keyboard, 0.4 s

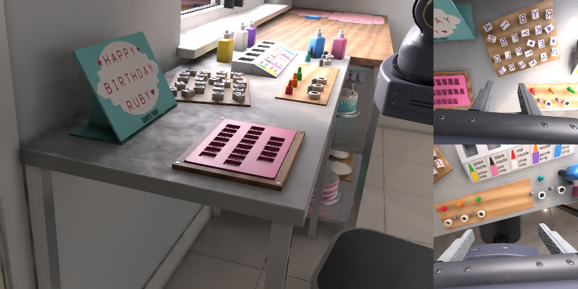R 327 52 1337, 0 100 0, 48 0 88, 110. L 44 99 1042, 0 100 0, 43 0 90, 41. Camera 322, 2 39 92, 100 -6 0

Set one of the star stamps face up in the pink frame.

L> a3 f38 w62 q3 x13
